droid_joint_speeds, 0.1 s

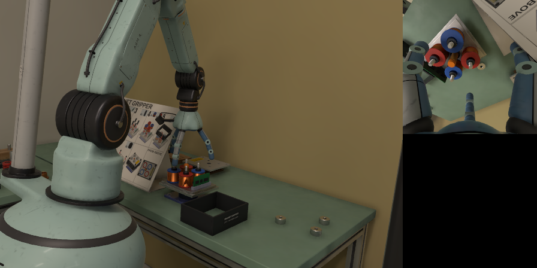R joints -17 17 118 -3 36 -1, 388 130 130, 1 2 -100, 94 35 1, 142, tips 0 -82 146, 71 41 147, -71 41 147. Torso joints 268. Base. Camera -477 -728 472, 72 66 -22, 68 -73 5

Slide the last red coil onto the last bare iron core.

[0.10, -0.18, 0.07, 0.03, 0.09, -0.20, 0.00, 0.000, 0.000, 0.000, 0.000, 0.000, 0.000, 0.000, 0.000, 0.000, 0.000, 0.000, 0.000, 0.00]
